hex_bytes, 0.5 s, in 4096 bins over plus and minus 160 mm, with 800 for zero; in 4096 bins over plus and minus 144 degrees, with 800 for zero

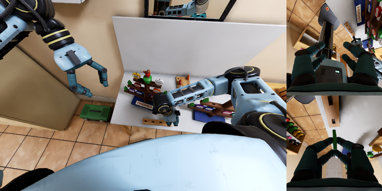R 184 564 154, 48 87 -11, 21 1 98, 1, tips 19 -8 130, 19 10 131, -19 5 129, -19 -5 130. L -164 271 191, 29 91 -31, 73 0 68, 43, tips 19 29 131, 19 -30 131, -19 -30 131, -19 29 131. Base. Head -14 60. Camera 661, 0 87 50, 100 0 0

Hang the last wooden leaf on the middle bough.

3F285B5619327FB9D0FFF8008008008008008008008008008008008007FD8048018008008009DB800800800800800800800800800800800800800800800800800
